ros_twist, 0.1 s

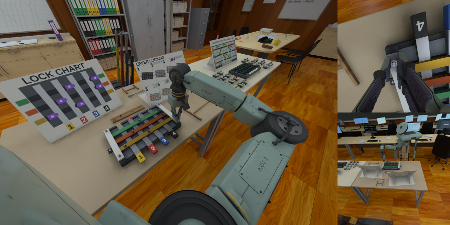R 642 189 71, 0 0 -100, -78 63 0, 11. Base. Camera 230 37 513, 65 32 -68, 44 -90 0

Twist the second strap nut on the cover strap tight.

twist: {linear: {x: 0.004, y: 0.000, z: -0.001}, angular: {x: 0.00, y: 0.00, z: -1.09}}
gripper: {position: 0.000}
cmd_vel: {linear: {x: 0.000, y: 0.000}, angular: {z: 0.00}}
